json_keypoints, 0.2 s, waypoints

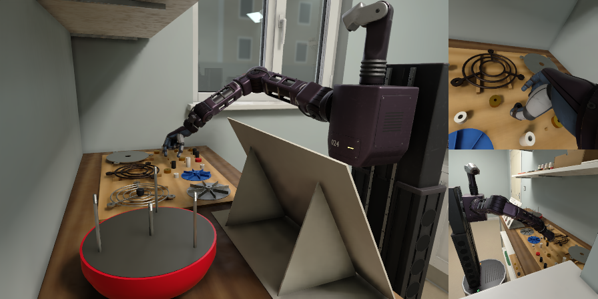R 536 -439 68, 24 29 -93, 77 -64 0, 27, tips 13 12 105, 13 67 105, 5 37 63, -8 34 56, -18 33 50. Base. Camera 740 643 375, -35 -90 -25, -93 35 2
{"arm": {"points": [507.4, -474.0, 179.7, 518.2, -424.2, 68.5, 554.4, -454.5, 68.5], "thumb": [12.7, 11.8, 104.6], "index": [12.8, 66.5, 105.2], "middle": [5.3, 36.8, 62.7], "ring": [-8.2, 34.0, 55.7], "little": [-17.6, 32.8, 50.2]}, "base": [0.0, 0.0, 0.000]}

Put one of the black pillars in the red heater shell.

{"arm": {"points": [508.6, -474.6, 178.3, 519.3, -424.9, 67.1, 555.5, -455.2, 67.1], "thumb": [12.9, 12.0, 104.2], "index": [12.8, 66.6, 105.4], "middle": [5.3, 36.8, 62.8], "ring": [-8.3, 34.2, 55.7], "little": [-17.7, 32.7, 49.7]}, "base": [-0.4, 0.2, 0.000]}
